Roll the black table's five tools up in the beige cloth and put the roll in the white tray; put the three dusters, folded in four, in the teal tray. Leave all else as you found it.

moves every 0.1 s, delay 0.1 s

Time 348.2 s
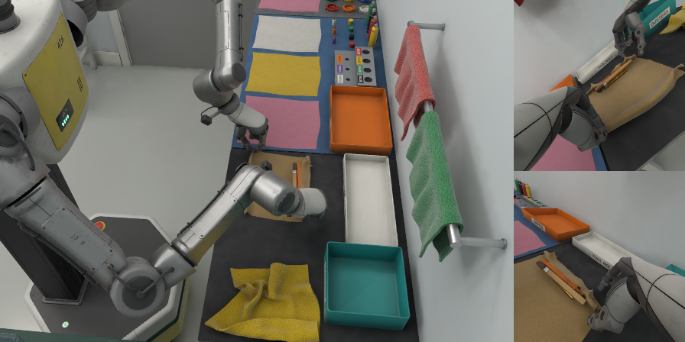C550 R532755425488595529597505522030t513519634i517584636m506547580r489544571e441723356 L501754478502600500402502520000t517457632i518442633m507451567r489454560e475657557

Lt501489496
Lt501489496
Lt501489496
Lt501489496
Lt501489496
Lt501489496
Lt501489496
Lt501489496
Lt501489496
Lt501489496
Lt501489496
Lt501489496
Lt501489496
Lt501489496
Lt501489496
Lt501489496
Lt501489496
Lt501489496
Lt501489496
Lt501489496
Lt501489496
Lt501489496
Lt501489496
Lt501489496
Lt501489496
Lt501489496
Lt501489496
Lt501489496
Lt501489496
Lt501489496
Lt501489496
Lt501489496
Lt501489496
Lt501489496
Lt501489496
Lt501489496
Lt501489496
Lt501489496
Lt501489496
Lt501489496
Lt501489496
Lt501489496
Lt501489496
Lt501489496
Lt501489496
Lt501489496
Lt501489496
Lt501489496
Lt501489496
Lt501489496
Lt501489496
Lt501489496
R498499500 Lt501489496
R496500501 Lt501489496
R495500501 Lt501489496
R494500502 Lt501489496
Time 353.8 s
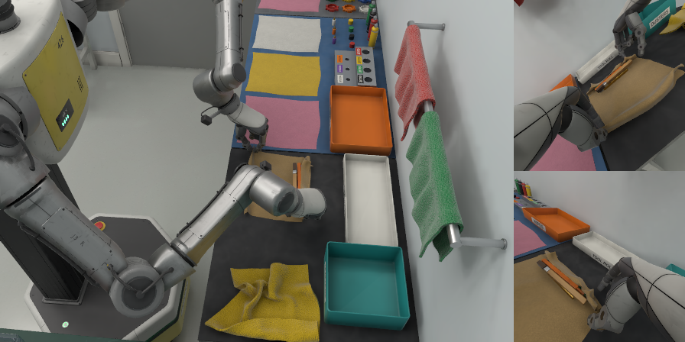C550 R532755425488595529597505522030t513519634i517584636m506547580r489544571e440724356 L501754478502600500402502520000t517457632i518442633m507451567r489454560e475657557

R493500502 Lt501489496
R493500502 Lt501489496
R493499502 Lt501489496
R493498502 Lt501489496
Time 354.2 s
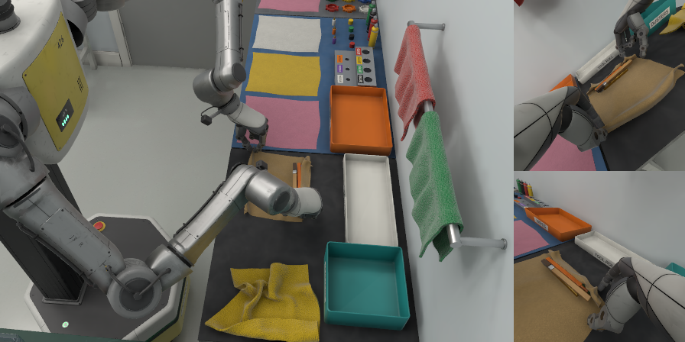C550 R529755426488595529597505522030t513519634i517584636m506547580r489544571e439725356 L501754478502600500402502520000t517457632i518442633m507451567r489454560e475657557

R493497502 Lt501489496
R494496502 Lt501489496
R494496502 Lt501489496
R494496502 Lt501489496
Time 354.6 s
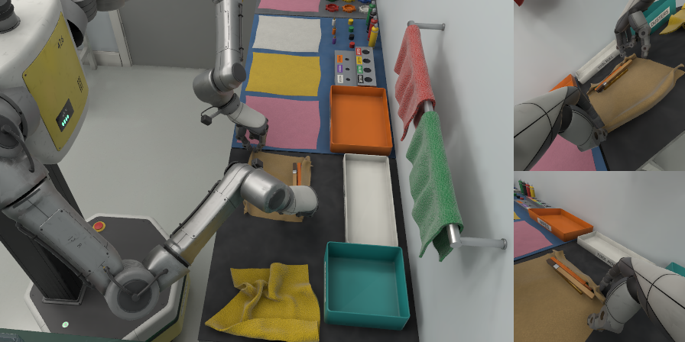C550 R527754427488595529597505522030t513519634i517584636m506547580r489544571e438726355 L501754478502600500402502520000t517457632i518442633m507451567r489454560e475657557

R494496502 Lt501489496
R495496502 Lt501489496
R496497502 Lt501489496
R496497502 Lt501489496
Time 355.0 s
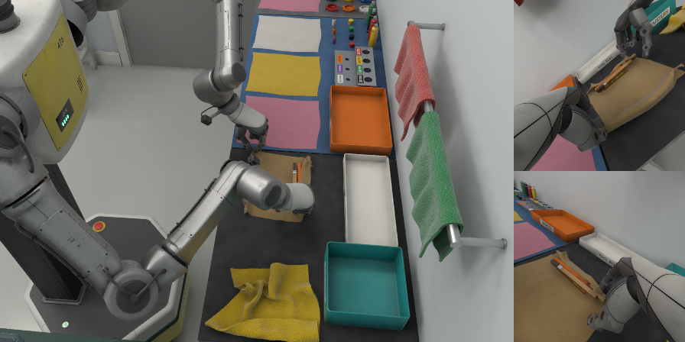C550 R525753428488595529597505522030t513519634i517584636m506547580r489544571e437726355 L501754478502600500402502520000t517457632i518442633m507451567r489454560e475657557

R495496502 Lt501489496
R495496503 Lt501489496
R496497503 Lt501489496
R496498503 Lt501489496
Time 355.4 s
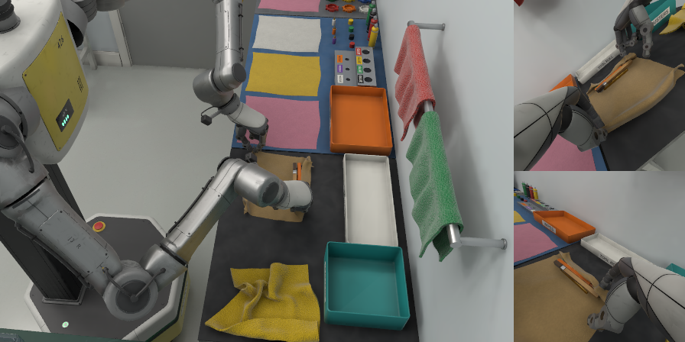C550 R524752429488595529597505522030t513519634i517584636m506547580r489544571e437726356 L501754478502600500402502520000t517457632i518442633m507451567r489454560e475657557

R496498503 Lt501489496
R497498502 Lt501489496
R498498501 Lt501489496
Lt501489496
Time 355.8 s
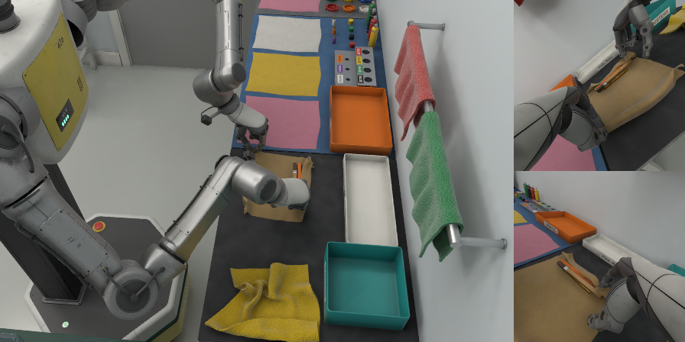C550 R523751430488595529597505522030t513519634i517584636m506547580r489544571e437727356 L501754478502600500402502520000t517457632i518442633m507451567r489454560e475657557

Lt501489496
R499499500 Lt501489496
Lt501489496
Lt501489496
Lt501489496
Lt501489496
Lt501489496
Lt501489496
Lt501489496
Lt501489496
Lt501489496
Lt501489496
Lt501489496
Lt501489496
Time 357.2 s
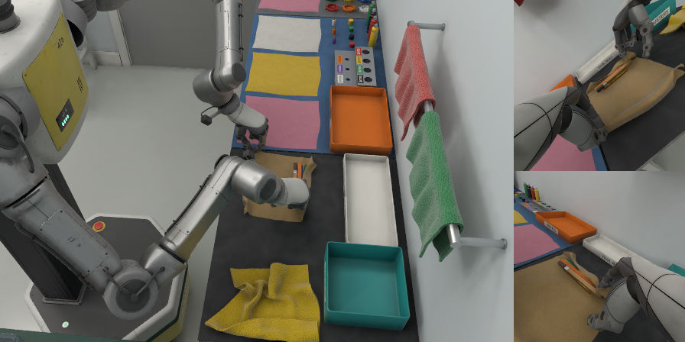C550 R522751430488595529597505522030t513519634i517584636m506547580r489544571e437727356 L501754478502600500402502520000t517457632i518442633m507451567r489454560e475657557

Lt501489496
Lt501489496
Lt501489496
Lt501489496
Lt501489496
Lt501489496
Lt501489496
Lt501489496
Lt501489496
Lt501489496
Lt501489496
Lt501489496
Lt501489496
Lt501489496
Lt501489496
Lt501489496
Lt501489496
Lt501489496
Lt501489496
Lt501489496
Lt501489496
Lt501489496
Lt501489496
Lt501489496
Lt501489496
Lt501489496
Lt501489496
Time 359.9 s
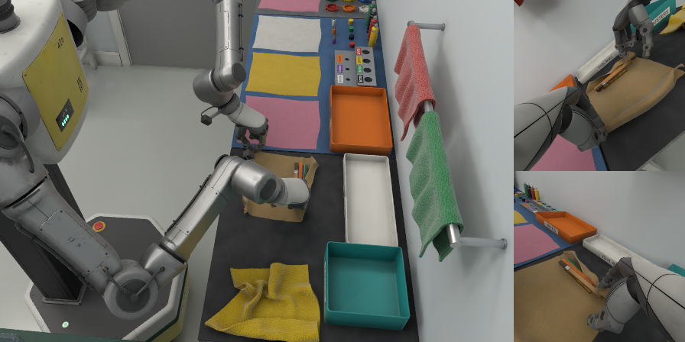C550 R522751430488595529597505522030t513519634i517584636m506547580r489544571e437727356 L501754478502600500402502520000t517457632i518442633m507451567r489454560e475657557

Lt501489496
Lt501489496
Lt501489496
Lt501489496
Lt501489496
Lt501489496
Lt501489496
Lt501489496
Lt501489496
Lt501489496
Lt501489496
Lt501489496
Lt501489496
Lt501489496
Lt501489496
Lt501489496
Lt501489496
Lt501489496
Lt501489496
Lt501489496
Lt501489496
Lt501489496
Lt501489496
Lt501489496
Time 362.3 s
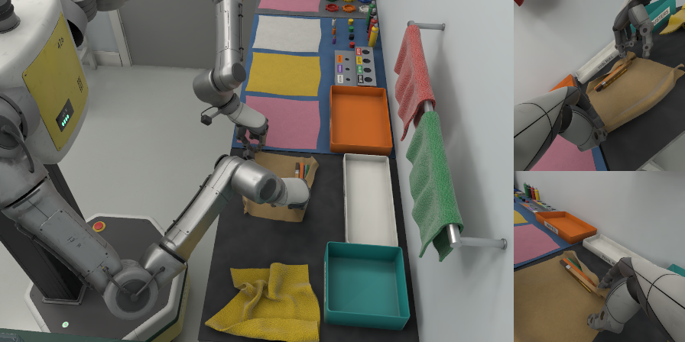C550 R522751430488595529597505522030t513519634i517584636m506547580r489544571e437727356 L501754478502600500402502520000t517457632i518442633m507451567r489454560e475657557

Lt501489496
Lt501489496
Lt501489496
Lt501489496
Lt501489496
Lt501489496
Lt501489496
Lt501489496
Lt501489496
Lt501489496
Lt501489496
Lt501489496
Lt501489496
Lt501489496
Lt501489496
Lt501489496
Lt501489496
Lt501489496
Rt501503500i500499500 Lt501489496
R501499500t500502500i499497500 Lt501489496
R502499501t501504500i500497500 Lt501489496
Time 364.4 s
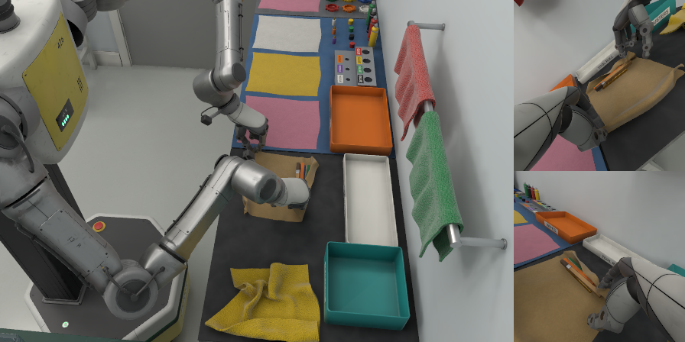C550 R522751430488595529597505522029t513520634i517583636m506547580r489544571e437727356 L501754478502600500402502520000t517457632i518442633m507451567r489454560e475657557

R502499501 Lt501489496
R502499500t501507499i501494499m500500498r500500498 Lt501489496
R502499500t501502500i500497500m501500500r501500500 Lt501489496
R502499500t501504500i500495500 Lt501489496
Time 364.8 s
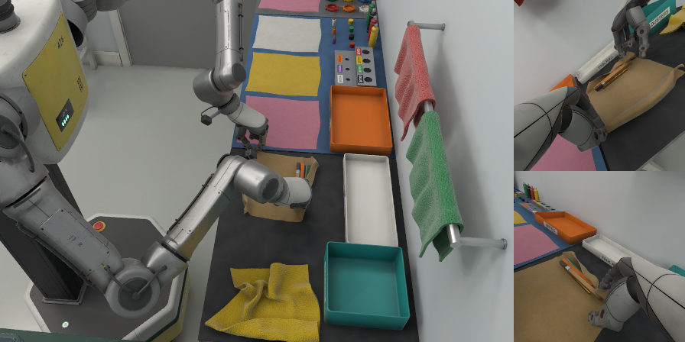C550 R524751430488595529597505522020t514526634i517578635m506547579r489544570e438726357 L501754478502600500402502520000t517457632i518442633m507451567r489454560e475657557

R502499500i499497500m500500501r500500501 Lt501489496
R502499500t501504500i500495500 Lt501489496
R502499501t501504500i500495500 Lt501489496
R502499501t501504500 Lt501489496
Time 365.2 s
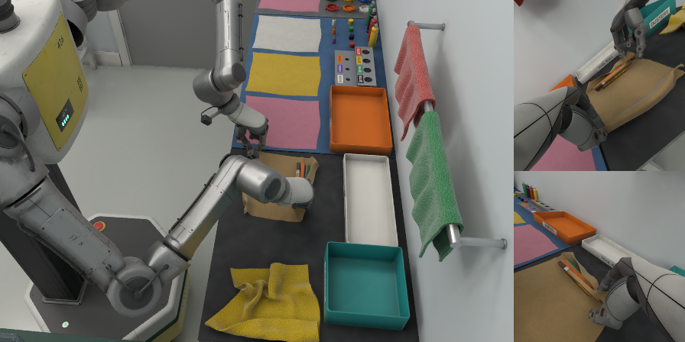C550 R525751431488595529597505522015t515529634i517574636m507547580r489544571e439726357 L501754478502600500402502520000t517457632i518442633m507451567r489454560e475657557

R502499500t501504500i500495500 Lt501489496
R502499500t501504500i500495500 Lt501489496
R502499500t501504500i500495500 Lt501489496
R502499500t501504500i500495500 Lt501489496
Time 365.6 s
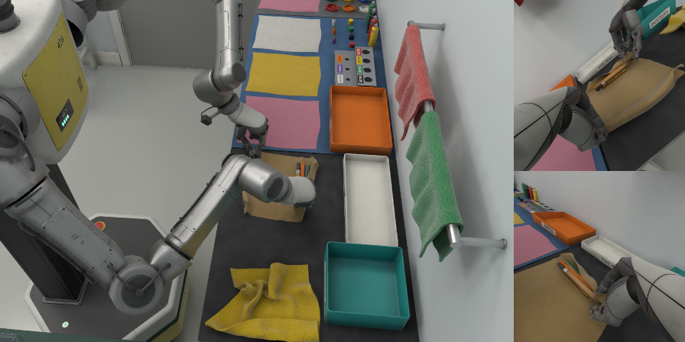C550 R527751431488595529597505522007t516533634i517568636m507547580r489544571e440725358 L501754478502600500402502520000t517457632i518442633m507451567r489454560e475657557

R502499500t501504500i500495500 Lt501489496
R501499501t500502499i500497499 Lt501489496
Rt501506498i501493498m500500497r500500498 Lt501489496
Rt500501500i500499500m500501500r500500501 Lt501489496
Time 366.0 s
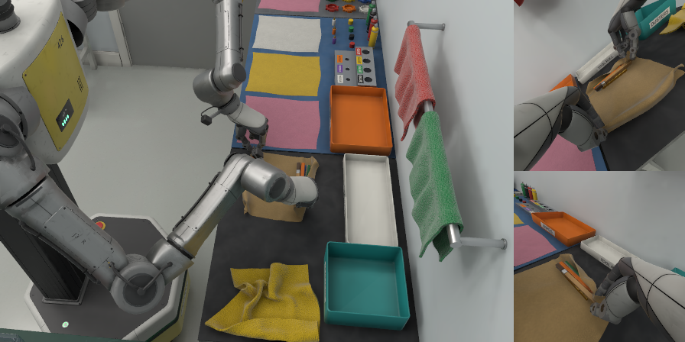C550 R527751431488595529597505522001t517538633i517562635m507547580r489544571e440725358 L501754478502600500402502520000t517457632i518442633m507451567r489454560e475657557

R499499499t500501500i500498500r500499500 Lt501489496
Rt500503499i501496499m500500498r500500498 Lt501489496
Rt500505499i501494498 Lt501489496
Rt499497501i499502501m500500501r500500501 Lt501489496
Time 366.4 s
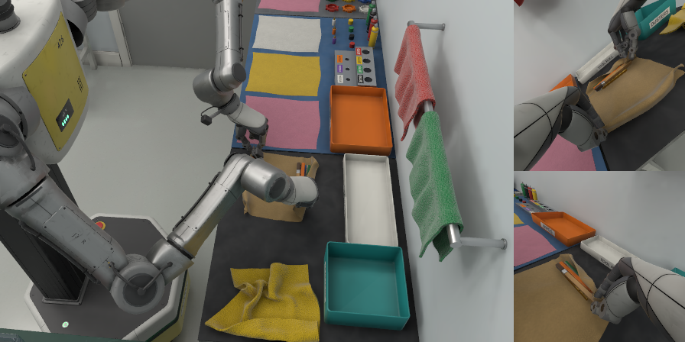C550 R527751431488595529597505522000t517541633i518558634m507547577r489543569e440725358 L501754478502600500402502520000t517457632i518442633m507451567r489454560e475657557

Rt499500500i499501500m500500502r500500501 Lt501489496
Rt500503499i500497499m500500498r500501498 Lt501489496
Rt501511497i502490496r500500497 Lt501489496
Rt499496501i499505501m500499500r500500499 Lt501489496
